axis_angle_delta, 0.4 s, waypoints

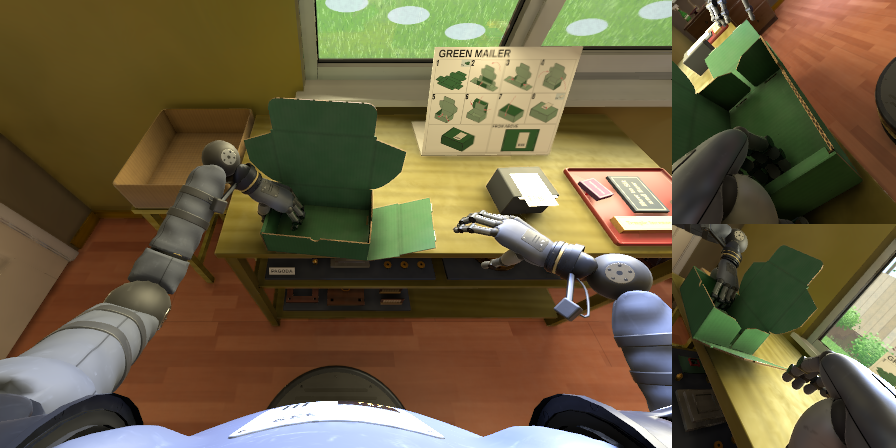R 425 -305 76, 36 35 -86, 62 60 51, 88, tips 15 -5 124, 21 98 125, 4 98 126, -13 99 121, -28 98 105. L 527 142 18, 1 4 -100, 8 100 4, 49, tips 15 -14 124, 21 -77 125, 4 -78 125, -12 -80 121, -27 -81 110. Base. Head 0 54. Camera 119 -1 585, 58 0 -81, 0 -100 0

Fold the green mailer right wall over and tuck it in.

right position: 0.4 0.9 -6.0; rotation: 0.66 -0.71 -0.24 6.8; gripper: 8.7; thumb: 0.0 0.0 0.0; index: 0.0 0.0 0.0; middle: 0.0 0.0 0.0; ring: 0.0 -0.1 0.0; little: 0.0 0.0 0.0
left position: 0.0 0.3 -1.6; rotation: 0.99 -0.15 0.05 1.2; gripper: 5.1; thumb: 0.0 0.1 -0.1; index: 0.0 -0.4 0.1; middle: 0.0 -0.1 0.0; ring: 0.0 0.0 0.0; little: 0.0 0.0 0.0
base: 0.0 0.0 0.0
